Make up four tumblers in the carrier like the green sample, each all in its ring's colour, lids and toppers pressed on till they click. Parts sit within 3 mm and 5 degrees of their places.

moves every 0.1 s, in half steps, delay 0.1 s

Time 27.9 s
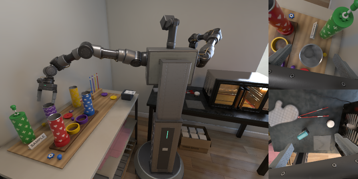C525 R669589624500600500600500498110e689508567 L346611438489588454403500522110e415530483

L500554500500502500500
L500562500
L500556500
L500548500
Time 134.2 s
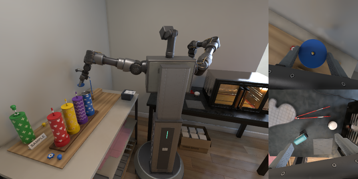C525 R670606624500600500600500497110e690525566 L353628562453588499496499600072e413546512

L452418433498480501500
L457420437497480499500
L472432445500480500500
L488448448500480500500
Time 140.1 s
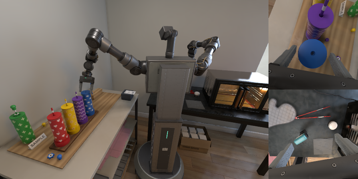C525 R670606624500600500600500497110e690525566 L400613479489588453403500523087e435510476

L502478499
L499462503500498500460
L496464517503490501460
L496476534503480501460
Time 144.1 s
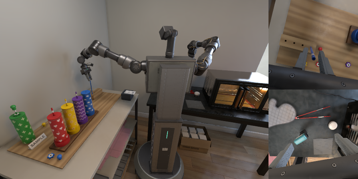C525 R670606624500600500600500497110e690525566 L386616555530595493477500403029e420531527

hold
hold
L502500499500502500479
hold
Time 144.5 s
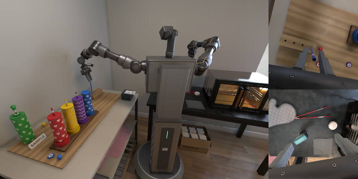C525 R670606624500600500600500497110e690525566 L386616555530595493477500403029e420532527

hold
hold
hold
hold
L500500500500500500497
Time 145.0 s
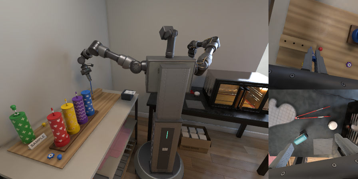C525 R670606624500600500600500497110e690525566 L387616555530595493477500403008e420532527

hold
hold
L500478500
L500452500
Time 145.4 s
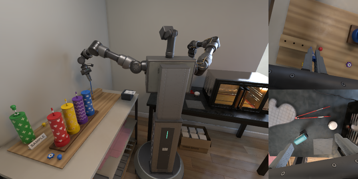C525 R670606624500600500600500497110e690525566 L387616555530595492476500403007e420532527

L501422497
L502404492e540434515
L505404471
L510412446500500500500
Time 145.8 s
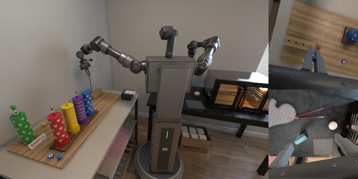C525 R670606624500600500600500497110e690525566 L387600554530595493477500403007e425523529

L513424425
L513434413
L514438408e536440448
L514438408e540442455
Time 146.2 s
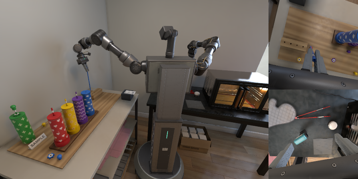C525 R670606624500600500600500497110e690525566 L389585538530595494477501403007e431510521

L517438408e541450467
L517438408
L515438409
L514438410
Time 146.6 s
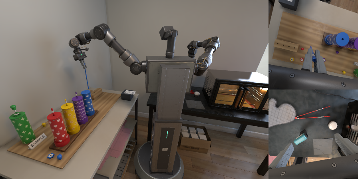C525 R670606624500600500600500497110e690525566 L392572520530595494477501403007e439499513

L514438410
L513438409
L515438409e516488518
L515442412e506498520
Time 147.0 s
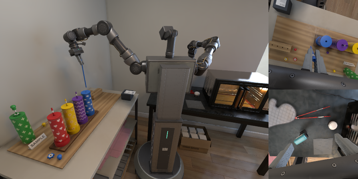C525 R670606624500600500600500497110e690525566 L395559501530595494477501403007e446493512

L513462416e501500502
L511486421e498500482
L509510437e497498466
L508524457
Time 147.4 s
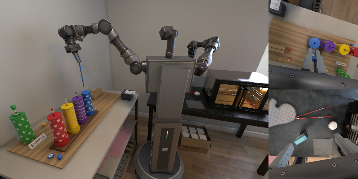C525 R670606624500600500600500497110e690525566 L398553484530595493477501403007e447492512

L503520479
L501508494
hold
hold
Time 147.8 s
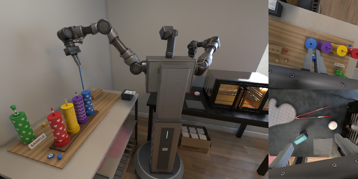C525 R670606624500600500600500497110e690525566 L399556480530595493477501403007e447492507

hold
L513506494e500502488
L523510492e499502472
L520514494e498502468
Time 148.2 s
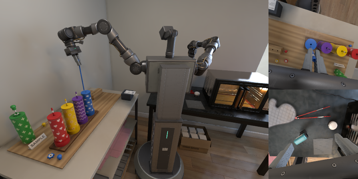C525 R670606624500600500600500497110e690525566 L400557480530595493477500403007e447492506

L511512498e497502473
L503514501e497504481
L500514500
L500514500
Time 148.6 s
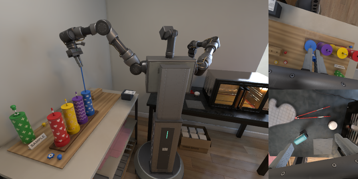C525 R670606624500600500600500497110e690525566 L402559479530595493477500403007e446492500

L500512500
L500508500
hold
hold
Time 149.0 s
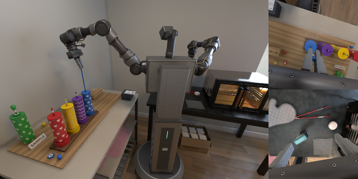C525 R670606624500600500600500497110e690525566 L402561479530595493477500403007e446493496

hold
L500524500
L501552497e499512432
L500582496e497520414
L499602498e493528419
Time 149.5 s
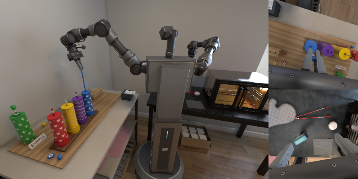C525 R670606624500600500600500497110e690525566 L402566480530595493477500403007e446494490

L498614501e484538427
L499616503e475550435
L501616502e469558441
L500608500
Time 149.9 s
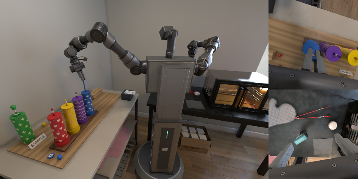C525 R670606624500600500600500497110e690525566 L402589479530595493477500403007e443502474

L499584498
L500558500
L502532499
L502518499
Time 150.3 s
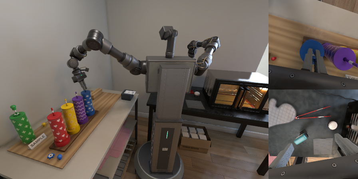C525 R670606624500600500600500497110e690525566 L402607479531595493477500403007e437512467

hold
L500502500
hold
hold
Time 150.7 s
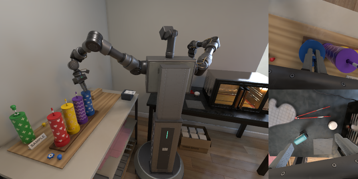C525 R670606624500600500600500497110e690525566 L402609479530595493477500403007e436514466

hold
L500500500500500500513
hold
hold
hold
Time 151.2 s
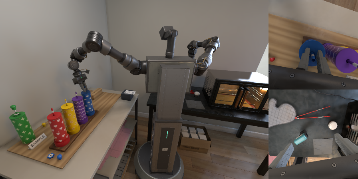C525 R670606624500600500600500497110e690525566 L402609479530595493477500403020e436514466

L502488499
L502466499
L500442500
L499426503
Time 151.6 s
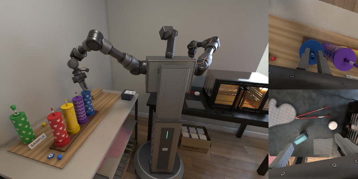C525 R670606624500600500600500497110e690525566 L402605479530595493477500403020e437512467

L495436510501506502531
L483466525504514502500
L469506541504522502500
L456540554506530506500
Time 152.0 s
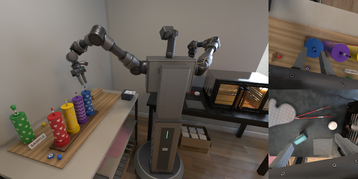C525 R670606624500600500600500497110e690525566 L400595483528596493470501404040e440505473

L448560564507536507500
L448570567507536507500
L451572567507538507500
L452572566507538507500
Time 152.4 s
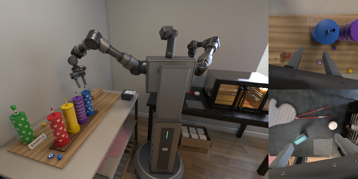C525 R670606624500600500600500497110e690525566 L390607496522597491448504415051e432512480

L452574569510538508500
L449574568510536508500
L449574568508536509500
L449574568508538509500
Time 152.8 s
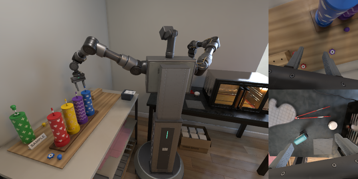C525 R670606624500600500600500497110e690525566 L380622510515598491427505432051e423523489

L451574567507538507500
L451574567507538507500
L449572568508536509500
L450572570510538508500
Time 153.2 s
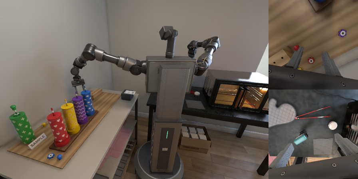C525 R670606624500600500600500497110e690525566 L369638524508599493411504454051e416536501

L455566562507534507500
L462554553507528507500
L469544544506522506500
L471538540506520506500
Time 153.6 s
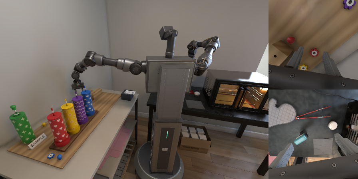C525 R670606624500600500600500497110e690525566 L361650536503600497403502475051e412550511

L476536532503518505500
L478530526503516505500
L486518516
hold
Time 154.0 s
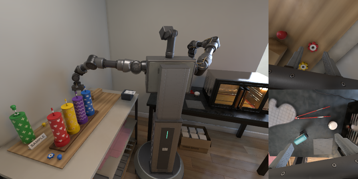C525 R670606624500600500600500497110e690525566 L356657542500600499401500488051e411559518

hold
hold
hold
L502520503
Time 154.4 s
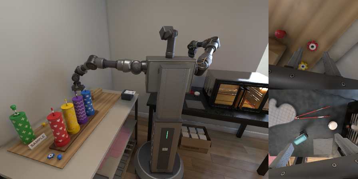C525 R670606624500600500600500497110e690525566 L356657542500600500401500488051e411560519

L502542506500502500500
L501552502
L500548500
L500536500
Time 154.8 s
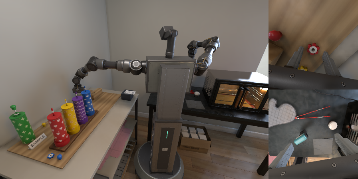C525 R670606624500600500600500497110e690525566 L356665543500600500401500489051e412564522

L500520500
L500508500
hold
hold
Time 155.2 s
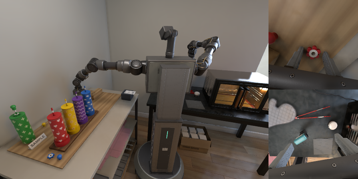C525 R670606624500600500600500497110e690525566 L356669543500600500401500489051e412566523

L500500500500500500479
hold
hold
L500498500
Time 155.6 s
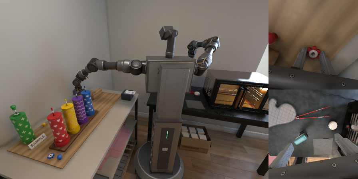C525 R670606624500600500600500497110e690525566 L356670543500600500401500489034e412567523

hold
L500498500500500500495
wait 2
L500478500
L500456496500502500500
L493448478500510500500
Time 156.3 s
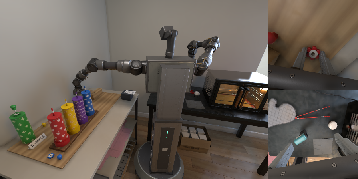C525 R670606624500600500600500497110e690525566 L356668543500600500401500489034e412566523

L486454456499518498500
L482462445499524498500e494484468
L480470439500526500500e496476464
L479472435500528500500
